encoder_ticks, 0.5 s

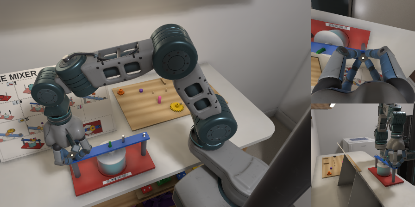R joints -18 -56 26 89 0 65 17, 340 452 135, 0 -1 -100, 56 83 0, 22, tips 0 -20 156, 21 0 157, 0 20 156, -20 0 157. Torso joints 552. Base. Camera -136 425 736, 66 -34 -66, -41 -91 6
1847,1416,2338,3065,2051,2792,2241,22,0,-20,156,21,0,157,0,20,156,-20,0,157,552,0,0,2048

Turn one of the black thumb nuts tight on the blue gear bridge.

1822,1448,2321,3089,2047,2780,2578,7,0,-4,148,-5,0,142,0,-4,142,6,0,142,552,0,0,2048
